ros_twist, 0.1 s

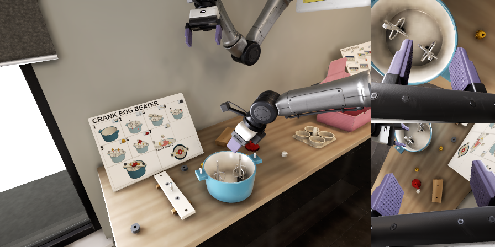R 525 -48 494, 28 42 -87, 83 -56 0, 94. L 489 141 176, 26 -44 -86, -86 -51 0, 52. Base. Camera 765 680 555, -17 -88 -44, -96 24 -11

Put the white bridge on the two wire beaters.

right_twist: {linear: {x: 0.000, y: 0.000, z: 0.000}, angular: {x: 0.00, y: 0.00, z: 0.00}}
right_gripper: {position: 0.094}
left_twist: {linear: {x: 0.001, y: 0.004, z: 0.066}, angular: {x: 0.05, y: 0.02, z: 0.74}}
left_gripper: {position: 0.072}
cmd_vel: {linear: {x: 0.000, y: 0.000}, angular: {z: 0.00}}
